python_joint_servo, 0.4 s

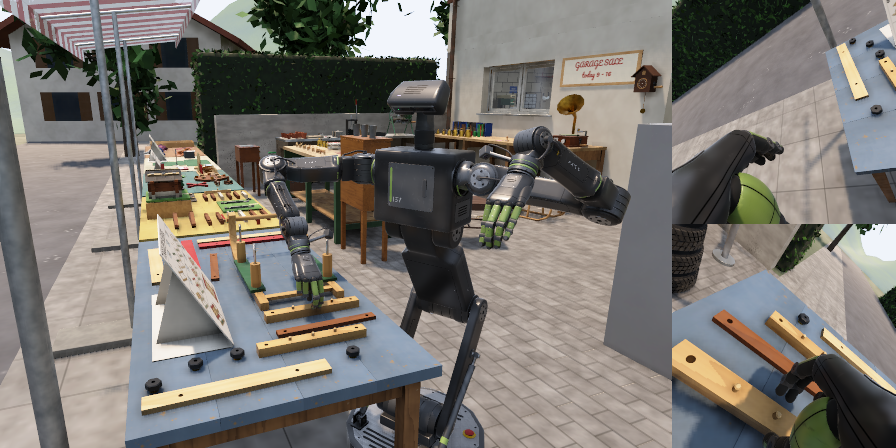R joints 92 47 -119 109 77 -25 5, 440 -112 39, 1 1 -100, 47 88 2, 41, tips 15 19 124, 24 75 125, 6 75 125, -10 40 66, -22 39 60. L joints 16 84 17 121 86 -89 26, 383 385 311, 0 0 -100, -100 9 0, 96, tips 15 12 123, 21 -106 124, 4 -106 125, -13 -107 122, -28 -104 102. Torso joints 453. Base. Camera 1359 722 592, -75 -61 -25, -63 78 0
right.servo_j([1.603, 0.819, -2.085, 1.909, 1.347, -0.441, 0.092])
right.gripper.move(0.041)
right.move_thumb(0.015, 0.019, 0.124)
right.move_index(0.024, 0.075, 0.125)
right.move_middle(0.006, 0.075, 0.125)
right.move_ring(-0.010, 0.040, 0.066)
right.move_little(-0.022, 0.039, 0.060)
left.servo_j([0.284, 1.459, 0.305, 2.119, 1.499, -1.549, 0.445])
left.gripper.move(0.096)
left.move_thumb(0.015, 0.012, 0.123)
left.move_index(0.021, -0.106, 0.124)
left.move_middle(0.004, -0.106, 0.125)
left.move_ring(-0.013, -0.107, 0.122)
left.move_little(-0.028, -0.104, 0.102)
torso.move(0.453)
base.move(0.000, 0.000, 0.000)

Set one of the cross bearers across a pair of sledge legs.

right.servo_j([1.544, 0.805, -2.085, 1.879, 1.269, -0.411, 0.126])
right.move_ring(-0.010, 0.040, 0.065)
right.move_little(-0.021, 0.039, 0.060)
left.servo_j([0.283, 1.457, 0.307, 2.120, 1.498, -1.552, 0.445])
